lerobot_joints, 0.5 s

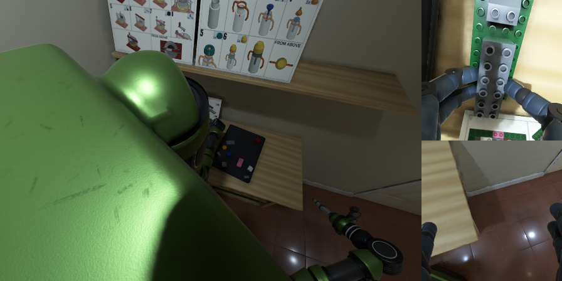R joints 12 6 98 49 -96 44, 596 -203 1054, 62 19 -76, 43 -90 12, 126, tips 0 -75 146, 12 74 147, -12 74 147. L joints 41 1 84 -40 -88 -84, 324 522 895, 1 1 -100, -69 72 0, 25, tips 0 21 144, 12 -20 145, -12 -22 145. Torso joints 816. Base. Head 58 59. Camera 65 53 1806, 27 44 -86, 85 -53 0
{"right_j1.pos": 11.9, "right_j2.pos": 5.8, "right_j3.pos": 97.9, "right_j4.pos": 48.7, "right_j5.pos": -96.4, "right_j6.pos": 44.4, "right_grip.pos": 100, "right_thumb_x.pos": 0.0, "right_thumb_y.pos": -74.9, "right_thumb_z.pos": 145.6, "right_index_x.pos": 11.5, "right_index_y.pos": 73.7, "right_index_z.pos": 146.7, "right_middle_x.pos": -11.5, "right_middle_y.pos": 73.7, "right_middle_z.pos": 146.7, "left_j1.pos": 40.8, "left_j2.pos": 1.3, "left_j3.pos": 83.8, "left_j4.pos": -39.8, "left_j5.pos": -87.6, "left_j6.pos": -84.2, "left_grip.pos": 20, "left_thumb_x.pos": 0.0, "left_thumb_y.pos": 20.9, "left_thumb_z.pos": 143.5, "left_index_x.pos": 11.5, "left_index_y.pos": -20.4, "left_index_z.pos": 144.8, "left_middle_x.pos": -11.5, "left_middle_y.pos": -22.0, "left_middle_z.pos": 145.1, "t1.pos": 815.6, "forward.pos": 0.0, "left.pos": 0.0, "turn_left.pos": 0.0, "pan.pos": 58.3, "tilt.pos": 59.2}

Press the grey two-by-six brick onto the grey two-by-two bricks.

{"right_j1.pos": 11.9, "right_j2.pos": 5.7, "right_j3.pos": 98.3, "right_j4.pos": 48.7, "right_j5.pos": -96.5, "right_j6.pos": 44.6, "right_grip.pos": 100, "right_thumb_x.pos": 0.0, "right_thumb_y.pos": -74.8, "right_thumb_z.pos": 145.6, "right_index_x.pos": 11.5, "right_index_y.pos": 73.6, "right_index_z.pos": 146.8, "right_middle_x.pos": -11.5, "right_middle_y.pos": 73.6, "right_middle_z.pos": 146.8, "left_j1.pos": 40.7, "left_j2.pos": 0.7, "left_j3.pos": 84.8, "left_j4.pos": -39.9, "left_j5.pos": -87.9, "left_j6.pos": -84.2, "left_grip.pos": 23, "left_thumb_x.pos": 0.0, "left_thumb_y.pos": 23.4, "left_thumb_z.pos": 143.9, "left_index_x.pos": 11.5, "left_index_y.pos": -22.5, "left_index_z.pos": 145.3, "left_middle_x.pos": -11.5, "left_middle_y.pos": -23.1, "left_middle_z.pos": 145.2, "t1.pos": 815.0, "forward.pos": 0.2, "left.pos": 0.0, "turn_left.pos": 0.0, "pan.pos": 58.2, "tilt.pos": 59.2}
